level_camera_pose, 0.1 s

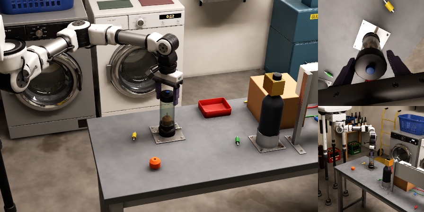R 33 866 1468, 0 100 -1, -79 1 61, 68. Base. Camera 1029, 0 52 85, 100 0 0
R508717617500600499421501561068 B500500500

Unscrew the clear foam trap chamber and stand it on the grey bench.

hold
